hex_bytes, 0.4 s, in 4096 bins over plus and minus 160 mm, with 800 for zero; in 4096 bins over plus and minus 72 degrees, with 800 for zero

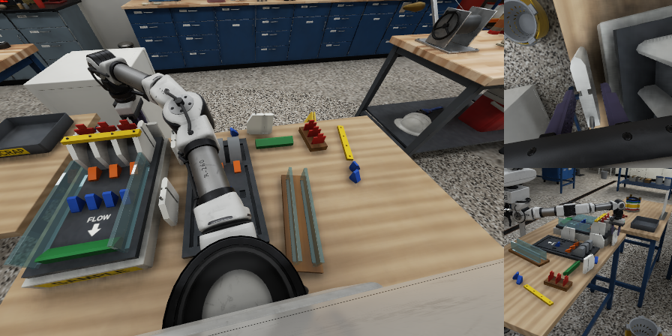R -427 421 540, 0 100 0, 19 0 -98, 36. Base. Head -10 52. Camera 508, 0 78 62, 100 0 0

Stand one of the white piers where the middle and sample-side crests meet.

800800801800800800FFF800800800800800
